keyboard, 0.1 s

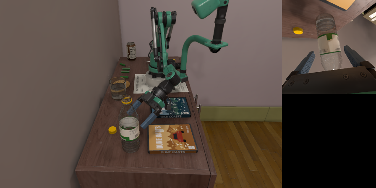R -27 413 501, -70 54 -48, 56 -1 -83, 76. Camera 527, -2 54 84, 100 4 0

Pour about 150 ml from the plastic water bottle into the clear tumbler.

> d6 r5 w4
